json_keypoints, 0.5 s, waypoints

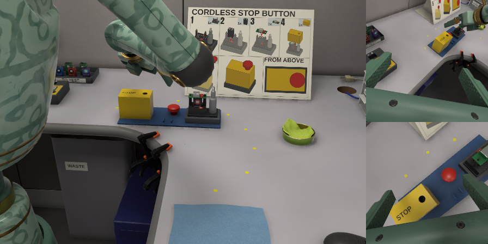R 466 -306 141, 56 -25 -79, -49 -87 -7, 110. L 393 88 285, 44 -75 -49, -85 -52 4, 110. Base. Camera -666 -450 625, 87 4 -49, 5 -100 0
{"right": {"points": [398.5, -275.8, 235.0, 498.0, -250.1, 145.3, 434.3, -362.7, 136.1]}, "left": {"points": [340.3, 178.4, 343.3, 337.7, 54.1, 287.1, 448.4, 121.9, 282.2]}, "base": [0.0, 0.0, 0.000]}

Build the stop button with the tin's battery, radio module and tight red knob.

{"right": {"points": [383.8, -249.8, 198.5, 471.3, -189.2, 113.3, 465.4, -318.7, 113.7]}, "left": {"points": [340.1, 178.1, 343.4, 337.5, 53.8, 287.2, 448.3, 121.6, 282.3]}, "base": [0.1, -0.2, 0.000]}
